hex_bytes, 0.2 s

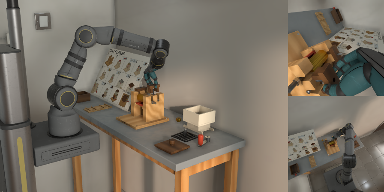R 38 430 1649, 23 96 17, -62 1 79, 21, tips 13 22 104, 18 55 105, 3 55 105. Base. Camera 610, 0 28 96, 100 1 0

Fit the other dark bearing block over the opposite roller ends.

81F8008277F67C783CEB0800800800800800800800800800800800800
